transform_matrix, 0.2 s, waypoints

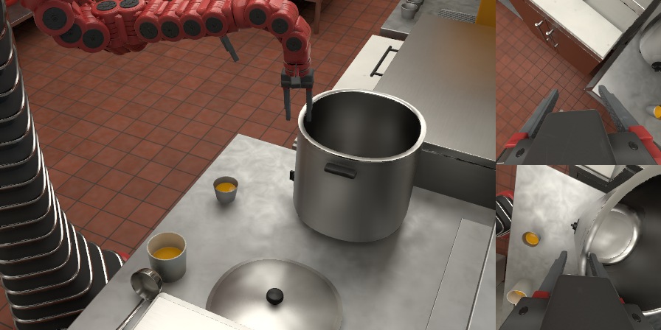R 691 -409 294, 7 -4 -100, 86 -50 8, 44. L 643 42 262, 41 -10 -90, -2 -99 10, 80. Camera 112 -1667 1227, 26 74 -63, 95 -32 1
right matrix: 0.504 0.861 0.075 0.691 0.864 -0.502 -0.038 -0.409 0.005 0.084 -0.996 0.294; gripper: 0.044
left matrix: 0.910 -0.021 0.414 0.643 0.023 -0.995 -0.101 0.042 0.414 0.102 -0.905 0.262; gripper: 0.080

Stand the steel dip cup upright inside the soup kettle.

right matrix: 0.504 0.860 0.077 0.691 0.864 -0.502 -0.039 -0.409 0.006 0.086 -0.996 0.287
left matrix: 0.910 -0.021 0.414 0.642 0.023 -0.995 -0.101 0.042 0.414 0.102 -0.905 0.263
